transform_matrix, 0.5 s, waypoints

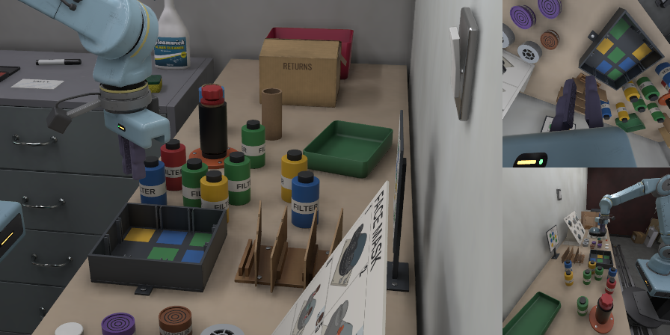R 534 -107 221, 0 0 -100, -75 66 0, 14. Camera 864 -1003 643, -16 90 -41, 99 17 -1
matrix: -0.660 -0.751 0.004 0.534 -0.751 0.660 -0.001 -0.107 -0.002 -0.004 -1.000 0.221; gripper: 0.014

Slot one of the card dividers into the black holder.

matrix: -0.109 -0.994 0.010 0.636 -0.994 0.109 -0.001 -0.011 0.000 -0.010 -1.000 0.134
